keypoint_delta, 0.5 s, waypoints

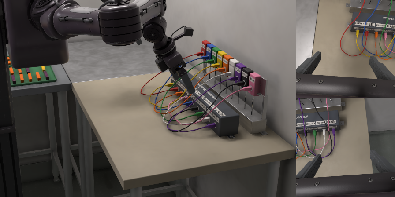R 111 577 1441, 44 88 15, 32 0 -95, 110. L -55 577 1934, 44 89 15, 32 0 -95, 110. Base. Camera 812, 0 40 92, 100 0 0

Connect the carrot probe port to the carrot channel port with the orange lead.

done
